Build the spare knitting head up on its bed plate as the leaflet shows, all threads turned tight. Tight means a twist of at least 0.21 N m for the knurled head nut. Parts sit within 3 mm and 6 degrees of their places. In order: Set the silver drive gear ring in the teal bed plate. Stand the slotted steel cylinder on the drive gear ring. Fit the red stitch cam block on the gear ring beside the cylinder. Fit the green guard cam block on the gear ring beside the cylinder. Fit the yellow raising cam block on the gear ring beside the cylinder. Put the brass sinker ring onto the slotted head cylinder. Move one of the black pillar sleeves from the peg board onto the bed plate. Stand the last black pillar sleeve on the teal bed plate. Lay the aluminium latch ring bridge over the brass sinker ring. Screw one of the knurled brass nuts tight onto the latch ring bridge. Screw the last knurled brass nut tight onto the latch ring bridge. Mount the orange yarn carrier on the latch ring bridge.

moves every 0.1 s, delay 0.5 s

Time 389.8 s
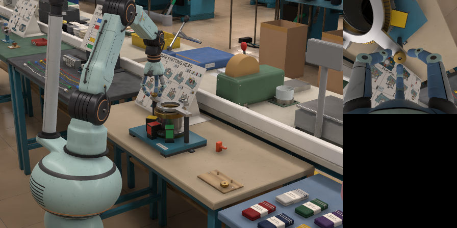C521 R483693811499600500411499545041t500472646i524514646m475514646e455588740

R500503500500454500500t500504500i497498500m504498500
R500502500500479500500t500502501i499499501m501499501
R500501500500508500500t500501500i498498500m502499500
R500500500500537500500t500513494i483490491m517490491
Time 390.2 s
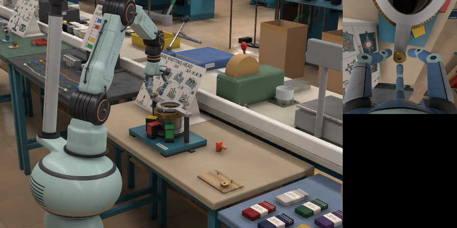C521 R483693811500600501409500458041t500472646i524514646m475514646e455588740

R500500500500554500500t500523488i472484481m528484481
R500500500500559500500t500524487i470484479m529482479
R500499500500559500500i471485480
R500499500500559500500
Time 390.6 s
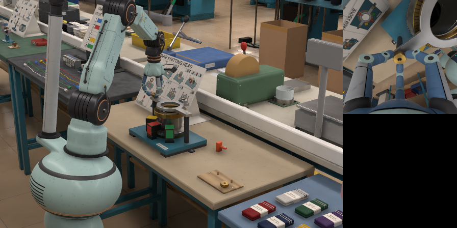C521 R483694811499600500441500419030t500477646i520511646m481511646e455589740

R501499500500559501500i472486481
R501499500500560501500m527481480
R500499500499560501500
R500499500499559500500
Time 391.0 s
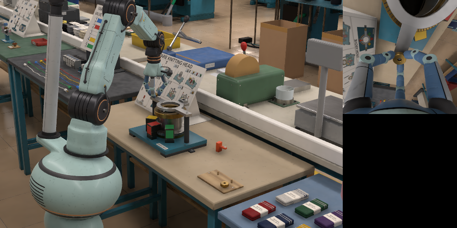C521 R483694811499600501401500485022t500480645i516508644m484511644e455589740

R500499500500559500500
R500499499500560500500
R500499499500560501500
R500499499500560501500t500521489i472486481m526481480
